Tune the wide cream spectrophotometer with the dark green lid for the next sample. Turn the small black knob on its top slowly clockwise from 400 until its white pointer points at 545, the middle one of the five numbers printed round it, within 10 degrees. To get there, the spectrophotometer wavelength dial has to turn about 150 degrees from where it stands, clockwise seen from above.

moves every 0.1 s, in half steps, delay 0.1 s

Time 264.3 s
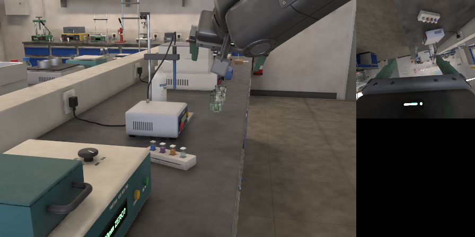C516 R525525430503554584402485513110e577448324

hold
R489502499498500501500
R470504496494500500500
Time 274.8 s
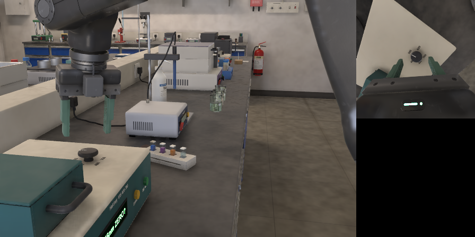C516 R457557419484598510589509545068e529463355

R512446492530500546500
R512458492526500540500
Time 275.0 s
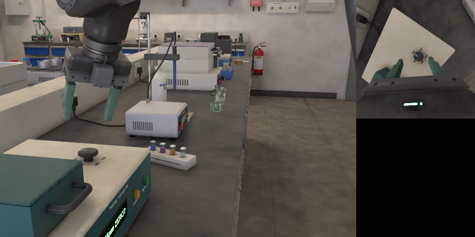C516 R458549419468592521586520547068e539457349

R510468493523500535500
R507478496518500526500
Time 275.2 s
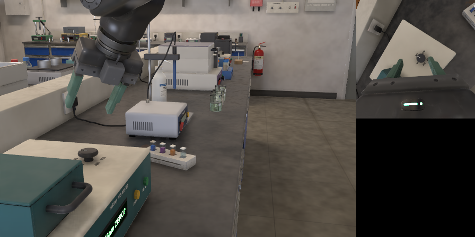C516 R460545418456586528583527549068e547454344

R506486498512500519500
R504494499505500511500
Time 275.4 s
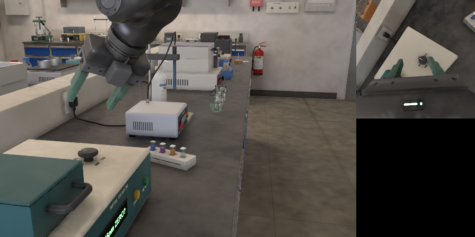C516 R461542417445576535579533552068e551452341

R504496499
hold
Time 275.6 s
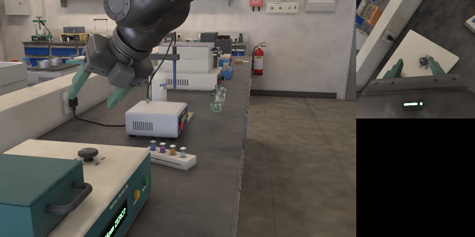C516 R461542417442572537577536552068e552452340

hold
hold
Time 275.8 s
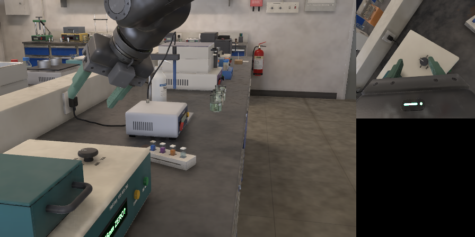C516 R461541417441572537577536552068e553452340

hold
hold
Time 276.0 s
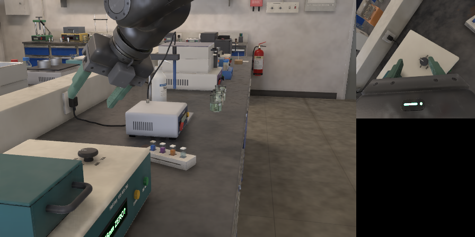C516 R461541417441572537577536552068e553452340

hold
hold
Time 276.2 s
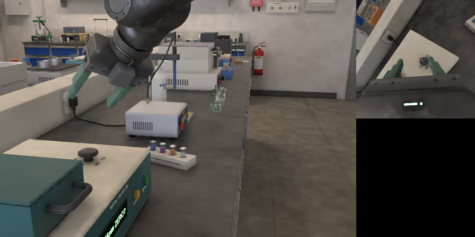C516 R461541417441572537577536552068e553452340

hold
hold
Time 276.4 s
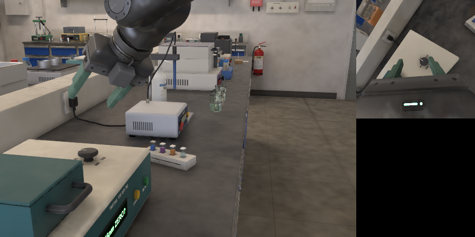C516 R461541417441572537577536552068e553452340

done
